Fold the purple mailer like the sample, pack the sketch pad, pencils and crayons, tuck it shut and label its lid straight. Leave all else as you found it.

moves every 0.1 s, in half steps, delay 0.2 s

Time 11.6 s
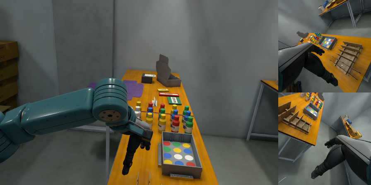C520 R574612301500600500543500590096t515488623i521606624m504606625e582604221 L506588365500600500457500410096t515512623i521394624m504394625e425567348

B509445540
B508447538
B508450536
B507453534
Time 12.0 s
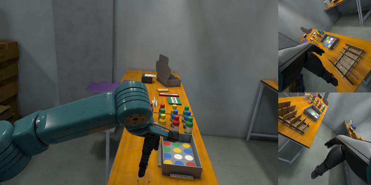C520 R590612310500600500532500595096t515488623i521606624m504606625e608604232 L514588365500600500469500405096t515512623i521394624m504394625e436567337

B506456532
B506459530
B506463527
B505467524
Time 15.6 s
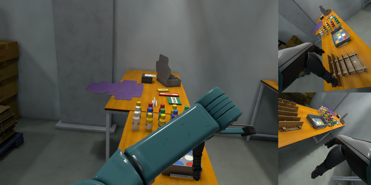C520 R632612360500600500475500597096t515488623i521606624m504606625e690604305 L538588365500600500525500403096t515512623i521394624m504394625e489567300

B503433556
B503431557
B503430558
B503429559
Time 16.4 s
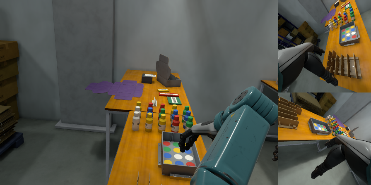C520 R639612396500600500443500582096t515488623i521606624m504606625e713604363 L550588368500600500557500418096t515512623i521394624m504394625e525567289

B503427561
B503427561
B503427560
B503428559
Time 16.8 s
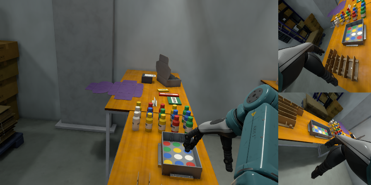C520 R638612415500600500428500570096t515488623i521606624m504606625e716604397 L555588370500600500572500430096t515512623i521394624m504394625e546567289

B503429558
B503430557
B502432556
B502434555
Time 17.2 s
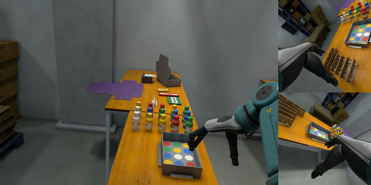C520 R633612433500600500417500555096t515488623i521606624m504606625e713604430 L560588374500600500583500445096t515512623i521394624m504394625e566567293

B502437553
B502439551
B502441548
B502444546
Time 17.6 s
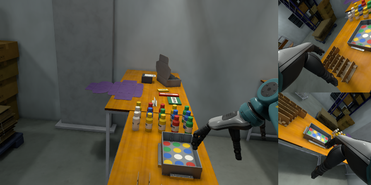C520 R626612449500600500409500541096t515488623i521606624m504606625e706604459 L564588378500600500591500459096t515512623i521394624m504394625e583567299

B501447544
B501450541
B501454538
B501457535
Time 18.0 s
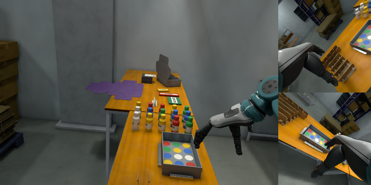C520 R618612461500600500404500527096t515488623i521606624m504606625e695604483 L566588382500600500596500473096t515512623i521394624m504394625e597567307

B501461533
B500464530
B500468526
B500473522
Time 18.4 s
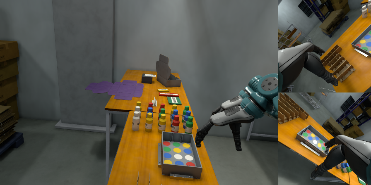C520 R610612469500600500401500517096t515488623i521606624m504606625e684604500 L567588386500600500599500483096t515512623i521394624m504394625e607567314

B500477519
B500481516
B500485512
B500490509
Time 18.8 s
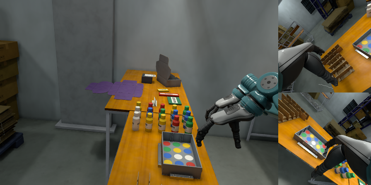C520 R606612474500600500401500510096t515488623i521606624m504606625e677604511 L568588388500600500599500490096t515512623i521394624m504394625e613567319

B500494505
hold
B500497500
B500493500
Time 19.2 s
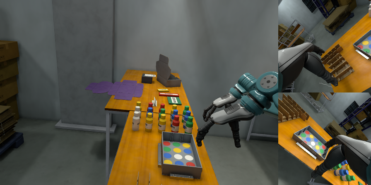C520 R604612475500600500400500508096t515488623i521606624m504606625e673604514 L568588388500600500600500492096t515512623i521394624m504394625e615567321

B500488500
B500484500
B500480500
B500476500
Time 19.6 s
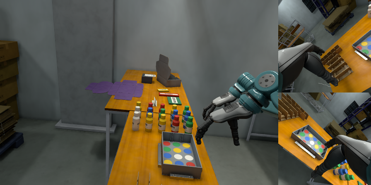C520 R604612479500600500400500508096t515488623i521606624m504606625e674604517 L569588392500600500600500492096t515512623i521394624m504394625e615567324

B500471500
B500467500
B500464500
B500460500
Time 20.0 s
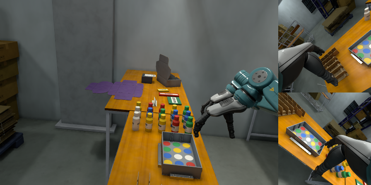C520 R605612490500600500400500508096t515488623i521606624m504606625e674603528 L570588403500600500600500492096t515512623i521394624m504394625e616567335

B500457500
B500453499
B500450499
B500447500
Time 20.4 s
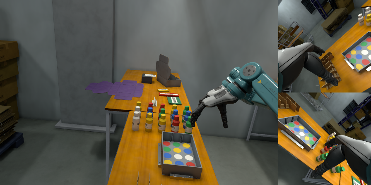C520 R607612508500600500400500508096t515488623i521606624m504606625e676603545 L571588422500600500600500492096t515512623i521394624m504394625e618567352

B500444500
B500441500
B500438500
B500436500
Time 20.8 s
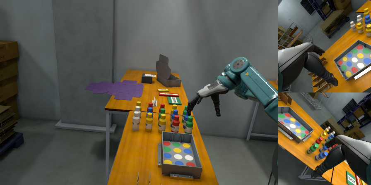C520 R609612533500600500400500508096t515488623i521606624m504606625e678604569 L573588446500600500600500492096t515512623i521394624m504394625e619567376

B500434499
B500432499
B500431500
B500429500
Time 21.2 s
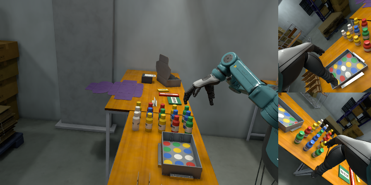C520 R611612561500600500400500508096t515488623i521606624m504606625e680604597 L575588475500600500600500492096t515512623i521394624m504394625e622567404

B500428500
B500427500
B500427500
B500426499
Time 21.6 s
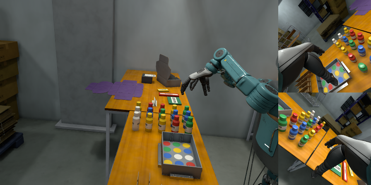C520 R614612593500600500400500508096t515488623i521606624m504606625e683603628 L578588506500600500600500492096t515512623i521394624m504394625e624567435

B500426499
B500426500
B500426500
B500427500
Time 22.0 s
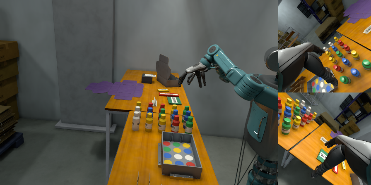C520 R617612626500600500400500509096t515488623i521606624m504606625e686603661 L581588540500600500600500491096t515512623i521394624m504394625e627567468

B500428499
B500429499
B500430500
B500432500
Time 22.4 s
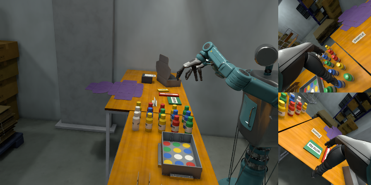C520 R620612659500600500400500509096t515488623i521606624m504606625e689603694 L584588572500600500600500491096t515512623i521394624m504394625e630567501

B500434500
B500436500
B500438500
B499441499
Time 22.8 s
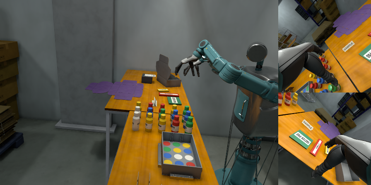C520 R622612689500600500400500509096t515488623i521606624m504606625e692603724 L586588602500600500600500491096t515512623i521394624m504394625e632567531

B499444499
B500446500
B501449500
B500453500
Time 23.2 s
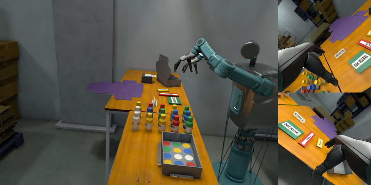C520 R625612715500600500400500509096t515488623i521606624m504606625e695604750 L589588628500600500600500491096t515512623i521394624m504394625e635567558

B500456500
B500460500
B500464500
B500467500
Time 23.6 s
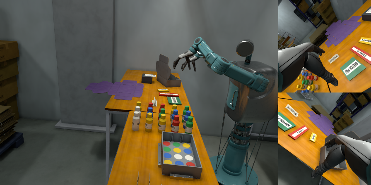C520 R627612735500600500400500509096t515488623i521606624m504606625e696604772 L591588649500600500600500491096t515512623i521394624m504394625e637567579

B500471500
B500475500
B500480500
B500484500
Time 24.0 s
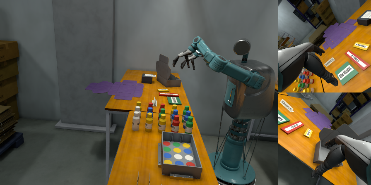C520 R628612749500600500400500509096t515488623i521606624m504606625e698603786 L592588663500600500600500491096t515512623i521394624m504394625e638567594

B500488499
B500492499
hold
hold
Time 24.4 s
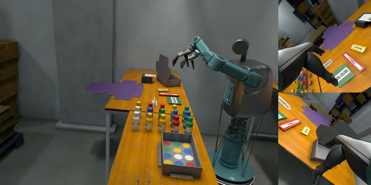C520 R629612756500600500400500509096t515488623i521606624m504606625e698603794 L592588669500600500600500491096t515512623i521394624m504394625e638567601

hold
hold
hold
Le497508503
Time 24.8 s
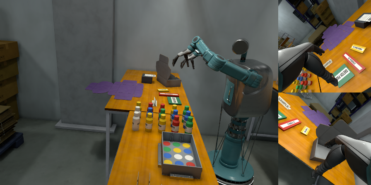C520 R629612756500600500400500509096t515488623i521606624m504606625e699603795 L592588669500600500600500491096t515512623i521394624m504394625e638567602

Le490528509
Le486544521
Le486548523
Le489548526
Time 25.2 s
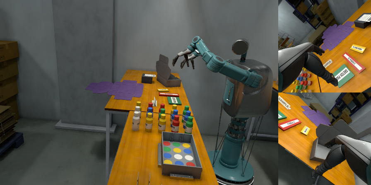C520 R629612756500600500400500509096t515488623i521606624m504606625e698604795 L592588670500600500600500491096t515512623i521394624m504394625e638569603

Le491548529
Le494546535
Le497538530
hold
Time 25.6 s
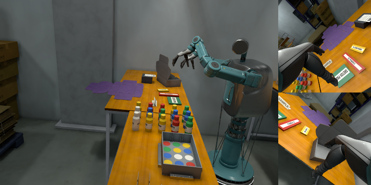C520 R629612756500600500400500509096t515488623i521606624m504606625e699603795 L592588670500600500600500491096t515512623i521394624m504394625e635580609

hold
hold
R500496500 L500494500
R501484501e500490497 L503482500e505494512
R503468500e502476496 L503468500e510484518
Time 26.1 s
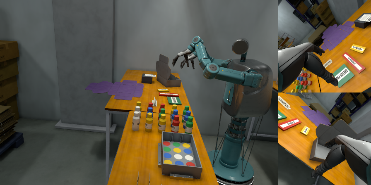C520 R629612756500600500400500509096t515488623i521606624m504606625e699603795 L592588670500600500600500491096t515512623i521394624m504394625e635584612

R504454499e500464494 L503454500e515470516
R501446499e493462493 L503448500e515460516
R499450499e495464491 L500452500e515460513
R500456500e499464493 L499458499e514462509
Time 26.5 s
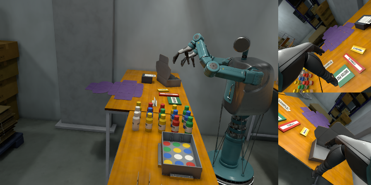C520 R629606756500600500400500509096t515488623i521606624m504606625e698599794 L593581670500600500600500491096t515512623i521394624m504394625e637580615

R500458500e503462494 L500458500e514462509
R500458500e503460494 L500456500e514460509
R497456500e500460494 L499456501e514458509
R497458500e500462494 L499458501e512462511
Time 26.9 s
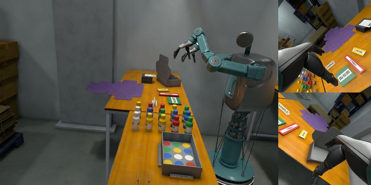C520 R629595756500600500400500509096t515488623i521606624m504606625e698591792 L593571669500600500600500491096t515512623i521394624m504394625e640571618

R499462501e502466496 L499464501e512468511
R500472500e504470496 L497474500e511476509
R499486499e506482497 L497488500e508490509
R497498500 Le504502507
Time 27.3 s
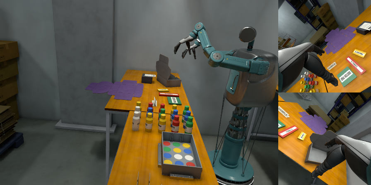C520 R629586756500600500400500509096t515488623i521606624m504606625e698582791 L593562670500600500600500491096t515512623i521394624m504394625e642563620

hold
hold
hold
R504526466500494503500t500501500i500499500m500499500
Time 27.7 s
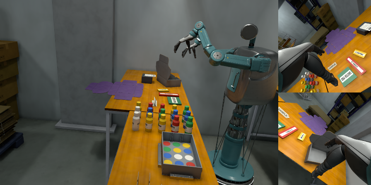C520 R629585756500600500400500509096t515488623i521606624m504606625e698580791 L592561670500600500600500491096t515512623i521394624m504394625e643562621

R506554432500488503500t500506501i500494501m500493500
R507568418500484503500t500512501i500489501m500488500
R507568418498484504500t500515501i500486501m500488500
R507568418498484504500t500513500i500488500m500488500
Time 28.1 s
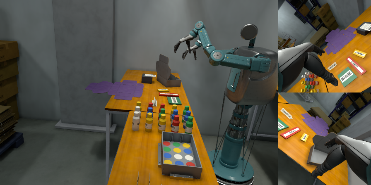C520 R629590749499600500400499505096t515490624i521603625m504604625e698583790 L593561670500600500600500491096t515512623i521394624m504394625e643562621

R507568418498484504500t500512500i500489500m500488500
R505568420498484504500t500513500i500489500m500488500
R505566420498484504500t500513500i500489500m500488500
R508566420498486504500t500511500i500488500m500488500
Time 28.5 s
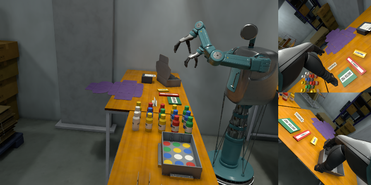C520 R631605732496600499400496493066t515507624i521587626m504588625e696592786 L593561670500600500600500491096t515512623i521394624m504394625e643562621

R508566420500486506500t500502500i500498500m500499500
R505568420501484504500t501513497i500490498m500495498
R505568420500484503500t500502500i500497500m500496500
R507568421498484504500t500506499i500494499m500496500
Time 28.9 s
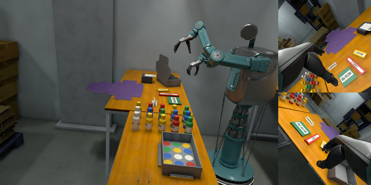C520 R632620715493600498402492482040t515520624i521574626m504575625e693603778 L592561670500600500600500491096t515512623i521394624m504394625e643562621

R507562424498486504500t501515497i500489498m500493499
R505538452500490503500t500500501i500499500m500499500
Rt499494501i500505501
R500500500
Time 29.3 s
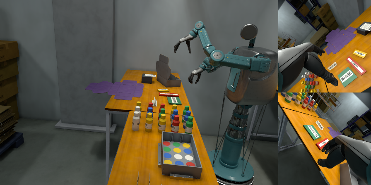C520 R633634698490599497405490471025t516529623i521566624m504571625e691613769 L592561670500600500600500491096t515512623i521394624m504394625e643562621

hold
hold
B502495500
B505486500
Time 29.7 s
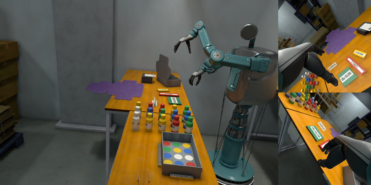C520 R633635695490599497405489469033t515523624i521571625m504571625e691614767 L593561670500600500600500491096t515512623i521394624m504394625e643562621

B509475500
B512466500
B515457500
B518450500
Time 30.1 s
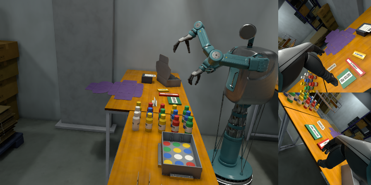C520 R632635701490599497405489469033t515523624i521571625m504571625e689614773 L591561675500600500600500491096t515512623i521394624m504394625e642562627

B520445500
B521441500
B521439501
R500500500 B522439501
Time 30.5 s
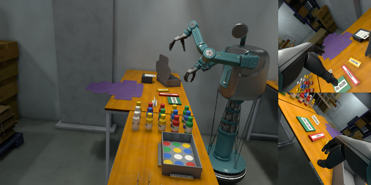C520 R626635723490599497405489469033t515523624i521571625m504571625e684614795 L585561697500600500600500491096t515512623i521394624m504394625e636562649

B522440500
B520443500
B518447500
B516453500
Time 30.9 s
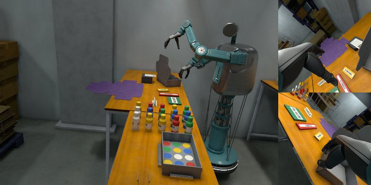C520 R619635751490599497405489469033t515523624i521571625m504571625e676614823 L578561725500600500600500491096t515512623i521394624m504394625e629562677

B514461500
B511470500
B508480500
B504489500
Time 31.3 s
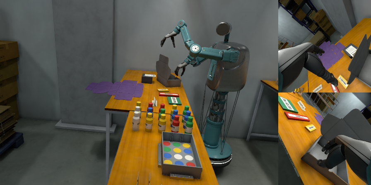C520 R613635773490599497405489469033t515523624i521571625m504571625e671614845 L573561747500600500600500491096t515512623i521394624m504394625e624562699

hold
hold
hold
hold
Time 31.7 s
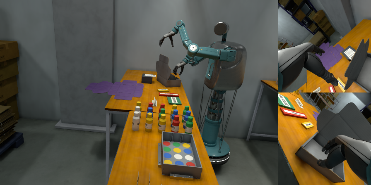C520 R612635779490599497405489469033t515523624i521571625m504571625e669614851 L571561753500600500600500491096t515512623i521394624m504394625e622562705

hold
hold
hold
R500532500
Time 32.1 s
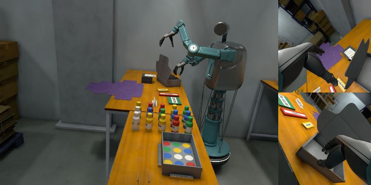C520 R612635779490599497405489469033t515523624i521571625m504571625e669614851 L571561753500600500600500491096t515512623i521394624m504394625e622562705

R499562499
R500570500
R501556499
R500532500
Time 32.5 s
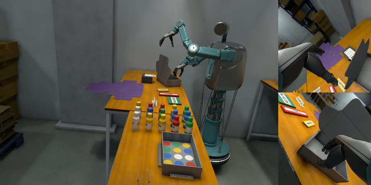C520 R612642779490599497405490469033t515523624i521571625m504571625e672616851 L571561753500600500600500491096t515512623i521394624m504394625e622562705

R500512500
hold
hold
Rt500502500i500498500m500498500
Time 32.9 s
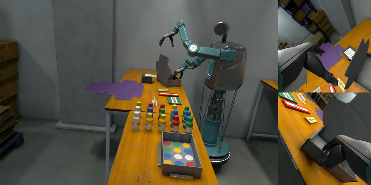C520 R612649779490599497406489469033t515523624i521571625m504571625e675618850 L571561753500600500600500491096t515512623i521394624m504394625e622562705

Rt500504500i500496500m500496500
Ri500495500m500496500
Rt500504500i500495500m500496500
Rt500503500i500495500m500496500
Rt500503500i500495500m500496500
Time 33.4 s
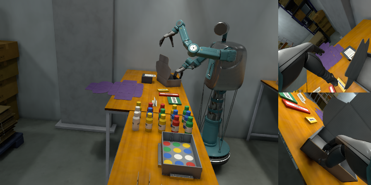C520 R612650779490599497405489469026t515526624i521567625m504567625e675618851 L571561753500600500600500491096t515512623i521394624m504394625e622562705

Rt500503500i500495500m500496500
Rt500503500i500495500m500496500
Rt500503500i500495500m500496500
Rt500503500i500495500m500495500
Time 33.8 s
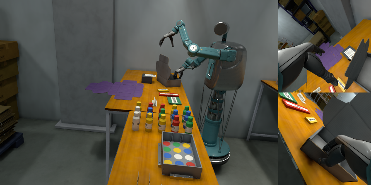C520 R612650779490599497405489469017t515530624i521561625m504562625e675618851 L571561753500600500600500491096t515512623i521394624m504394625e622562705

Rt500504500i500495500m500495500
Rt500504500i500495500m500495500
Rt500504500i500495500m500495500
Rt500504500i500497500m500495500
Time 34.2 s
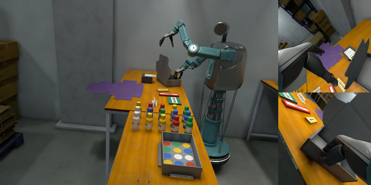C520 R612650779490599497405489469007t515534624i521555626m504556625e675618851 L571561753500600500600500491096t515512623i521394624m504394625e622562705

Rt500504500i500500499
Rt500502499i500496498m500499499
Rt501508497i499491497m500498498
Rt502515494i499487496m500495497
